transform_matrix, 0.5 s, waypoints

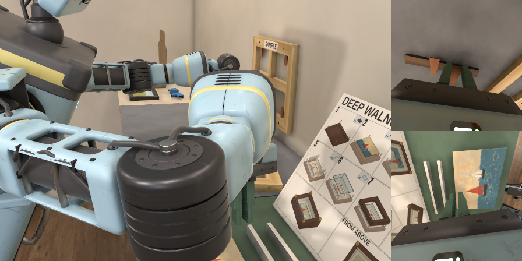R 431 -247 114, 5 -9 -100, -98 -17 -3, 9. L 608 481 46, 1 -1 -100, 2 -100 1, 23. Base. Camera 232 -833 459, 19 93 -30, 98 -20 1
right matrix: 0.170 -0.984 0.046 0.431 -0.981 -0.174 -0.086 -0.247 0.093 -0.030 -0.995 0.114; gripper: 0.009
left matrix: 1.000 0.021 0.009 0.608 0.021 -1.000 -0.006 0.481 0.008 0.006 -1.000 0.046; gripper: 0.023
base: 0.000 0.000 0.000

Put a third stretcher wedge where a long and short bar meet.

right matrix: 0.580 -0.787 0.210 0.461 -0.769 -0.614 -0.180 -0.183 0.271 -0.057 -0.961 0.113
left matrix: 0.948 0.319 0.005 0.603 0.319 -0.948 -0.006 0.404 0.002 0.007 -1.000 0.073; gripper: 0.012
